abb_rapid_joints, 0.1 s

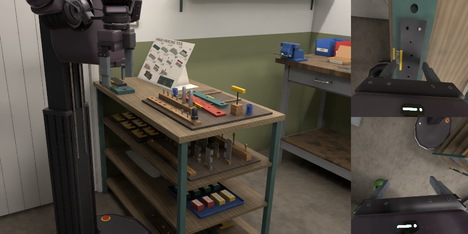R joints 9 126 0 128 -74 34 130, 337 -370 1157, 0 0 -100, 0 100 0, 110. L joints 79 139 -142 59 -37 33 -16, -252 667 881, -2 1 -100, 64 77 0, 72. Torso joints 802. Base. Camera 781 -1169 1361, -32 89 -33, 94 34 1
T_ROB_R: MoveAbsJ [9.2,126.3,0.1,127.7,-74.0,34.2,129.7], vmax, fine, tool0;
T_ROB_R: g_MoveTo 110.0;
T_ROB_L: MoveAbsJ [79.0,139.0,-142.3,59.3,-36.9,33.0,-16.3], vmax, fine, tool0;
T_ROB_L: g_MoveTo 71.9;
Set_torso [802.2];
Set_base [0.0,0.0,0.0];

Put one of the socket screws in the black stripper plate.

T_ROB_R: MoveAbsJ [9.3,126.4,0.3,127.6,-74.1,34.5,129.6], vmax, fine, tool0;
T_ROB_L: MoveAbsJ [78.6,139.0,-142.0,59.4,-37.0,33.1,-16.3], vmax, fine, tool0;
